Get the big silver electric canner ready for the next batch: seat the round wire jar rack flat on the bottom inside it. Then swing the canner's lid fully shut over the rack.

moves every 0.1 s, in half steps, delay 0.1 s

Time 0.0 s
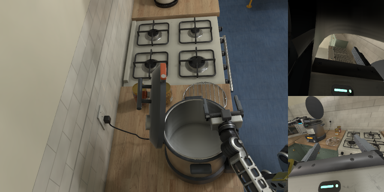C553 R653730515405507471470488595110e720781487 L544730407497507600400501497110e577738289

hold
R500494500 L500494500
R500480500e500480500 L500480500e500482500
R500464500e500464500 L500464500e500462500
R500456500e500456500 L500456500e500456500
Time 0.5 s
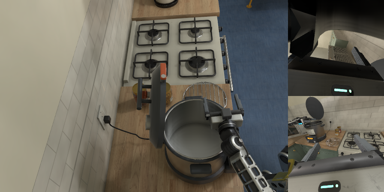C553 R653727515405507471470488595110e720779487 L544727407497507600400501497110e577737289

R500458500e500458500 L500458500e500458500
R500466500e500464497 L500466500e500462500
R500484500 L500484500
hold
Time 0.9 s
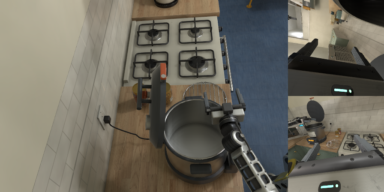C553 R653718515405507471470488595110e720770487 L544719407497507600400501497110e577727289

hold
hold
hold
L492492514509498492460
L480484528518494481460
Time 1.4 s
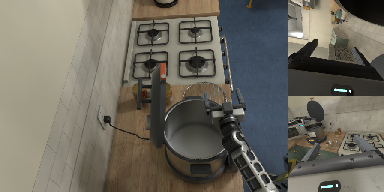C553 R653719515405507471470488595110e719770487 L544719407497507600400501497110e577727289

L473478540526492470460
L468474546530490465500
L470478548525488461500
L472484544522486459500
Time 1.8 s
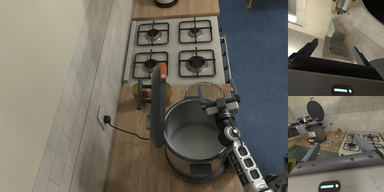C553 R653719515405507471470488595110e719770487 L538714415491490599403522493110e568732294

L475490541516484457460
L476492540513482454465
L479500537507480452500
L480500535504480452500
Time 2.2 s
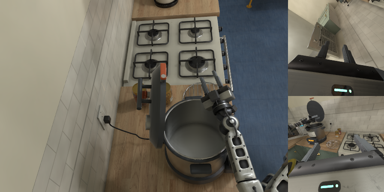C553 R653719515405507471470488595110e719770487 L532711426472483594419558487035e557733305

L482510532500480452500
L485512529494480452500
L490516525490478454500
L493518525488478454500e470470550
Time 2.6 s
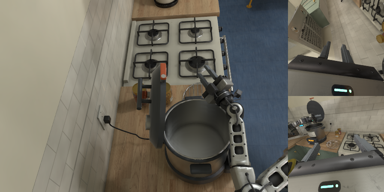C553 R653719515405507471470488595110e719770487 L528713433454498589448582475035e550728315

L495522522485478455500e473464553
L497526520484476456500e477458558
L499528517481476457500e480460561
L500530516479476458500
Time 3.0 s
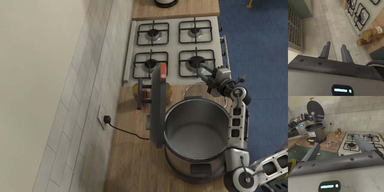C553 R653719515405507471470488595110e719770487 L528719437443525579484590459035e544720327

L503532515478474460500
L505534517477474461500
L506536518477474461500
L508538516476472463500
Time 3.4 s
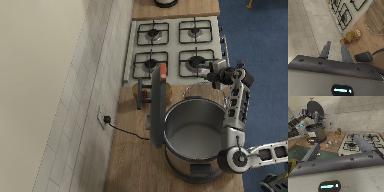C553 R653719515405507471470488595110e719770487 L528725441442551563516583447035e542714338

L508540516475472465500
L508542519473470466500e506472576
L508546522472468468500
L509546525472468470500
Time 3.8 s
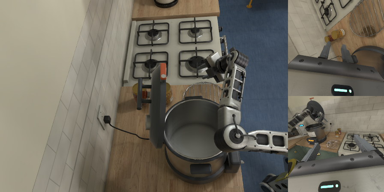C553 R653719515405507471470488595110e719770487 L530734444449577539549563440035e542708355

L506554528474466472500
L505560532477462474500
L505570539477460477500
L504580547481460479500
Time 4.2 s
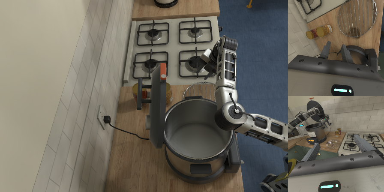C553 R653719515405507471470488595110e720770487 L532747452463593506579534449035e547709380

L504588547485464480500
L504592544490466484500e537544583
L507592536491468485500
L510592529494470485500
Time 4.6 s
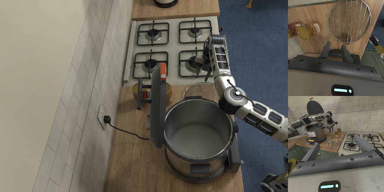C553 R653719515405507471470488595110e719770487 L533767462478597486594517470035e555719399

L512588517494474485500
L513576510494478485500
L515560504493482487500
L513548500493486489500
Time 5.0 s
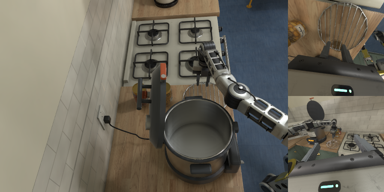C553 R653719515405507471470488595110e719770487 L535784465492597479599506486035e561728407

L508528499497492495500
L503510500
hold
hold
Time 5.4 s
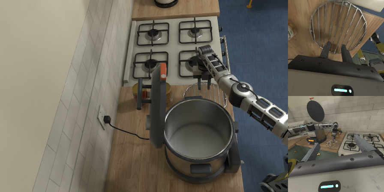C553 R653719515405507471470488595110e719770487 L538790465498597476600500493035e566733411

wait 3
L497498500
hold
hold
L504520501
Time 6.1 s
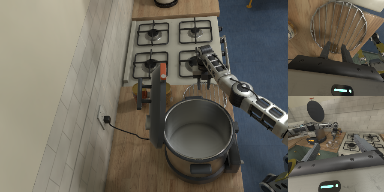C553 R653719515405507471470488595110e719770487 L537790465498597476600500493035e566733412

L509540502501500498500
L509554502
L506556499
L504550498
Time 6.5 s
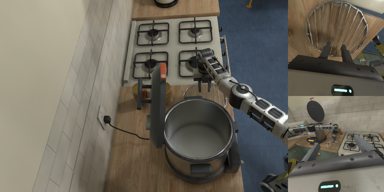C553 R653719515405507471470488595110e719770487 L538797465499597476600500493035e566737412

L501542496
L501534496
L500524497
L498512499
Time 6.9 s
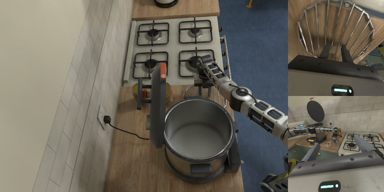C553 R653719515405507471470488595110e719770487 L539807464499597476600500493035e567742412

hold
hold
hold
L500500500500500500465
hold
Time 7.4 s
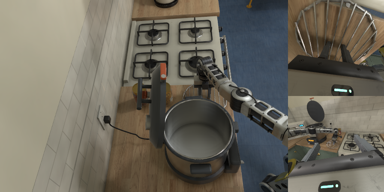C553 R653719515405507471470488595110e719770487 L539809464499597476600500493033e567743412

hold
hold
L502488501
L503468502
L508442506e488464496
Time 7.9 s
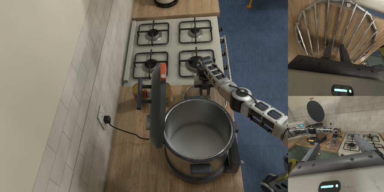C553 R653719515405507471470488595110e719770487 L539808464499597476600500493025e567743412

L514422511e494452501
L518408512500502500500
L521402512
L518400509499502502500
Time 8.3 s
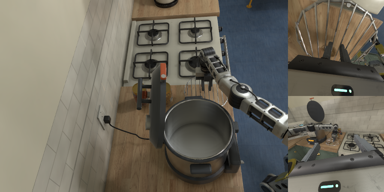C553 R653719515405507471470488595110e719770487 L542789467498597477600500492025e565731411

L519398505
L517398501499504502500
L515398494
L511400483500504503500e496442486
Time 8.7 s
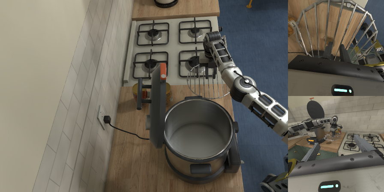C553 R653719515405507471470488595110e719770487 L546770468497597476600501490025e566722411

L505402474500504503500e490440474
L501406463500504503500e483442464
L497410452500504503500e479436453
L490420439499504502500e479430440
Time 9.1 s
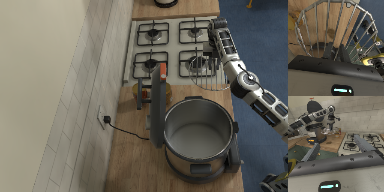C553 R653719515405507471470488595110e719770487 L547748462494597477599503487025e564710406

L484430426500504500500e477428429
L478444419500504500500e477436416
L474456413498504499500e483444412
L471468408500504497500e482456410
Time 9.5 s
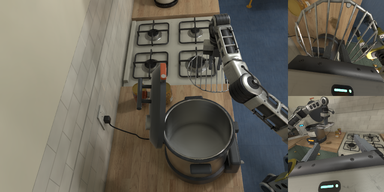C553 R653719515405507471470488595110e719770487 L543732444492597477599504484025e558692385

L468478406500504497500e476474407
L466486404498504499500e472492409
L463490405498504499500e475504412
L462496406498504499500e480512413
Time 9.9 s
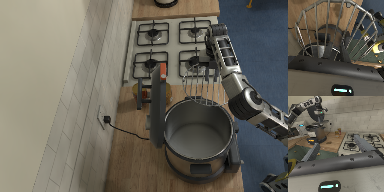C553 R653719515405507471470488595110e719770487 L536728423493597477598503480025e553689364

L462500406498504499500e483516415
L464504407498504499500e486520418
L464506410500504497500e490524423
L466506417e496520431
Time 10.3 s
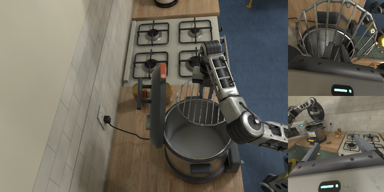C553 R653719515405507471470488595110e719770487 L529728405493597478597502477025e550692350

L470506428498502499500e503512444
L475506442e506508457
L479504455498502499500e505506468
L487502472e502502481
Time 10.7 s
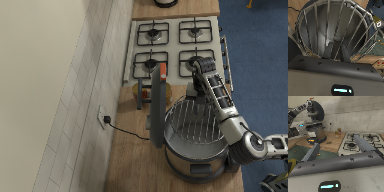C553 R653719515405507471470488595110e719770487 L522730389494597478597500476025e550696336

hold
hold
hold
L500498500
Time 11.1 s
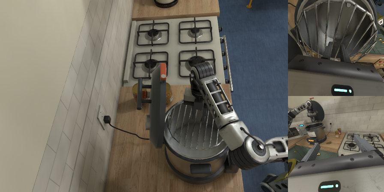C553 R653719515405507471470488595110e719770487 L521730385494597477597500475025e551696334

L500502500
L499518502
L497538500
L497558500
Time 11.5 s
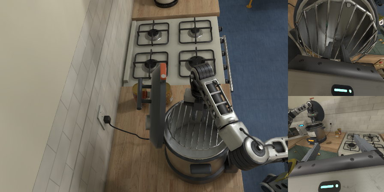C553 R653719515405507471470488595110e719770487 L520734385494597477597500475025e550698333

L499572502
L500578500e492528488
L500578500e493526489
L502576501e488536493
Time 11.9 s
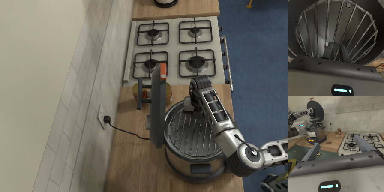C553 R653719515405507471470488595110e719770487 L520749385494597477597500475025e548703331

L500576500e487540494
L500578500e487542497
L500576500e490538497
L500576500e490538500
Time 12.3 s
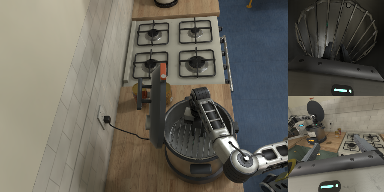C553 R653719515405507471470488595110e720770487 L520766386494597477597500475025e545711330

L500574500e492534501
L501564498e493528502
L500552500e496524499
L500540500e496520502
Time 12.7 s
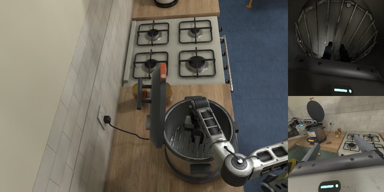C553 R653719515405507471470488595110e720770487 L520783386494597477597500475025e543720330

L500526500e498510503
L500516500
L500510500
hold
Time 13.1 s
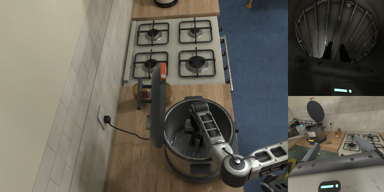C553 R653719515405507471470488595110e719770487 L520788386494597477597500475025e543721330

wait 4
L503500500
hold
hold
hold
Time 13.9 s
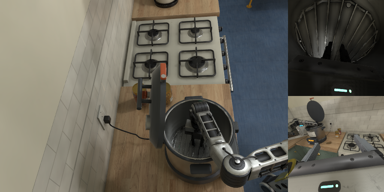C553 R653719515405507471470488595110e719770487 L520788385494597477597500475025e543722330

L500502500500500500510
hold
hold
hold
L500486500
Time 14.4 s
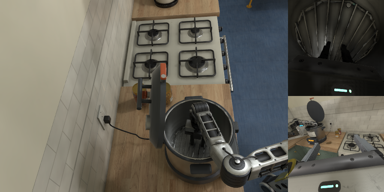C553 R653719515405507471470488595110e719770487 L520788385494597477597500475035e543722330

L500464500
L496444499506500502500
L489428494515500507500
L483416486523500510500
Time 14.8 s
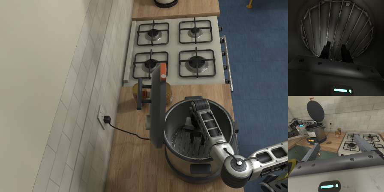C553 R653719515405507471470488595110e719770487 L520781385494598479597501475035e544721328

L478410480528500512500
L479408475531500512500
L480408471533500513500
L479408468532500515500
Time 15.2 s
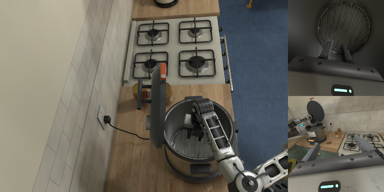C553 R653719515405507471470488595110e719770487 L516762381485599499596515477035e549724316

L482408465530500514500
L484408462531500512500
L485408458531500512500
L486410456531500512500
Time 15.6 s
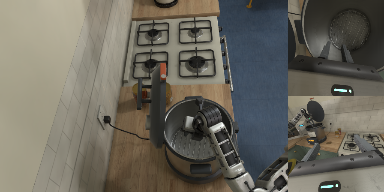C553 R653719515405507471470488595110e719770487 L512741374475594523594530482035e554730308

L488412454531500512500
L487412452533500513500
L488412450533502513500
L487412449531502512500
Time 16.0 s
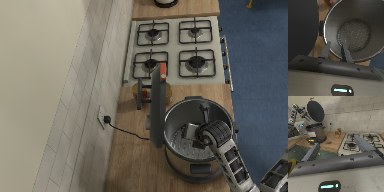C553 R653719515405507471470488595110e719770487 L509721363466582546590542491035e557733305

L484412449531500512500
L483410451533500510500
L479410453533500510500
L469410458533500510500
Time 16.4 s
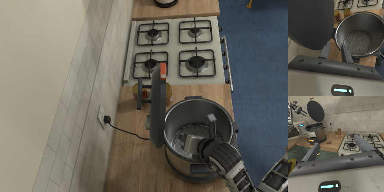C553 R653719515405507471470488595110e719770487 L506701352460565565586551502035e557730305

L460410466534498509500
L448414479531498506500
L433422498526496505500
L424434519520494503500
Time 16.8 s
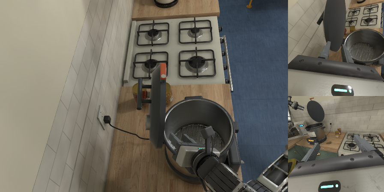C553 R653718515405507471470488595110e719770487 L496679344457543579583554516035e553717311

L421450535513494500500
L427468547507494498500
L441492555504494498500
L458510556501496498500
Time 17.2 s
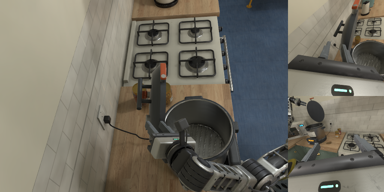C553 R653719515405507471470488595110e719770487 L480670352454535582582552524035e551704323

L473518547
L484514533
L493508515
L499502504
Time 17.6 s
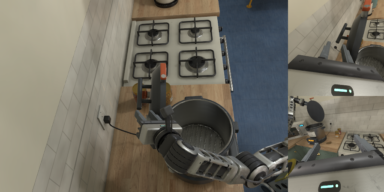C553 R653719515405507471470488595110e719770487 L475673361454536581582551525035e549706325

hold
hold
L513504503500500497500
L532508505499502494500
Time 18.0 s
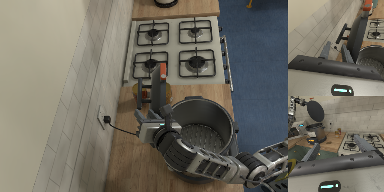C553 R653719515405507471470488595110e720770487 L475673361454536581582551525035e549706325

L546508503497506495500
L554510502493512492500
L553512504493512492500
L546512503493512492500
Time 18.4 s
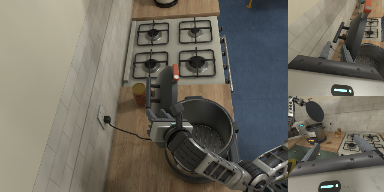C553 R653719515405507471470488595110e719770487 L485675362459540582586548519034e550711320

L536510503495510493500
L525508504497508495500
L505504509494508498500e501484506
L490500515490508500500
